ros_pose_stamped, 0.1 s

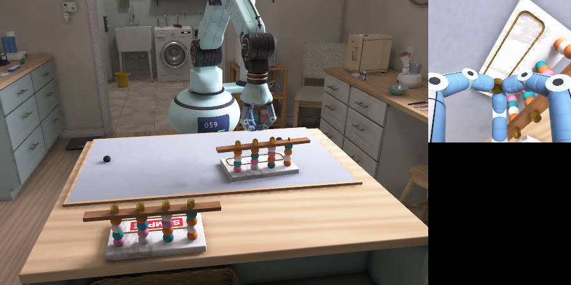R 584 -19 118, 0 -1 -100, 100 -6 0, 10, tips 0 -16 132, 10 6 132, -10 6 132. Base. Camera 1562 -448 516, -88 27 -38, 30 95 -1
pose: {position: {x: 0.5839, y: -0.0188, z: 0.1181}, orientation: {x: 0.727, y: 0.687, z: -0.004, w: 0.002}}
gripper: {position: 0.0100}
thumb: {thumb_x: 0.0000, thumb_y: -0.0160, thumb_z: 0.1318}
index: {index_x: 0.0098, index_y: 0.0060, index_z: 0.1319}
middle: {middle_x: -0.0101, middle_y: 0.0057, middle_z: 0.1321}
base: {forward: 0.0000, left: 0.0000, turn_left: 0.000}

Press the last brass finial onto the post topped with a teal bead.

pose: {position: {x: 0.6253, y: 0.0136, z: 0.1290}, orientation: {x: 0.727, y: 0.687, z: 0.000, w: 0.003}}
gripper: {position: 0.0000}
thumb: {thumb_x: 0.0000, thumb_y: -0.0036, thumb_z: 0.1229}
index: {index_x: -0.0072, index_y: -0.0040, index_z: 0.1169}
middle: {middle_x: 0.0069, middle_y: -0.0053, middle_z: 0.1161}
base: {forward: 0.0000, left: 0.0002, turn_left: 0.000}
